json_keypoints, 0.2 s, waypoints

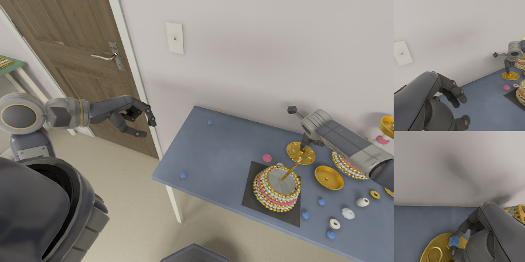R 681 -248 24, 0 0 -100, 77 -64 0, 7, tips 14 31 124, 15 61 125, 7 45 63, -11 43 56, -22 41 51. L 342 262 282, 17 -54 -82, -94 17 -30, 19, tips 15 -30 124, 24 -64 125, 6 -64 125, -10 -40 66, -21 -40 59. Base. Camera 106 28 628, 60 23 -76, 36 -93 0
{"right": {"points": [681.0, -248.2, 143.8, 670.1, -239.6, 23.8, 691.2, -257.2, 23.8], "thumb": [14.4, 30.6, 124.2], "index": [15.4, 60.9, 125.4], "middle": [7.0, 45.3, 62.6], "ring": [-10.5, 43.4, 55.7], "little": [-22.0, 41.4, 50.9]}, "left": {"points": [321.7, 327.3, 381.1, 323.7, 265.6, 276.3, 360.7, 259.1, 288.3], "thumb": [15.1, -29.6, 123.9], "index": [24.2, -63.8, 125.3], "middle": [5.9, -64.2, 125.0], "ring": [-9.7, -40.3, 65.8], "little": [-20.9, -39.5, 59.1]}, "base": [0.0, 0.0, 0.000]}

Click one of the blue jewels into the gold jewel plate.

{"right": {"points": [680.9, -248.4, 144.4, 668.7, -238.7, 24.4, 692.4, -258.5, 24.4], "thumb": [14.4, 27.6, 124.2], "index": [15.4, 63.9, 125.4], "ring": [-10.8, 43.7, 55.4], "little": [-21.5, 41.3, 50.9]}, "left": {"points": [321.5, 327.5, 381.0, 323.5, 265.7, 276.3, 360.5, 259.1, 288.3], "index": [24.2, -64.2, 125.4], "ring": [-9.7, -40.3, 65.9], "little": [-21.5, -39.5, 58.5]}, "base": [0.1, 0.0, 0.000]}
